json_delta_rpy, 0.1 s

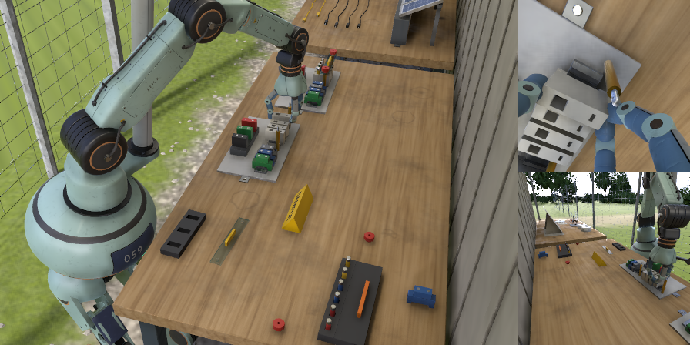R 151 567 58, 3 1 -100, 95 32 3, 33, tips 0 -61 146, 5 4 147, -5 4 146. Base. Camera 895 -664 935, -46 65 -60, 82 57 0

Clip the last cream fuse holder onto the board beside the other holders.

{"arm": {"position": {"x": 0.2, "y": 0.1, "z": -2.1}, "grip": 0.32}}
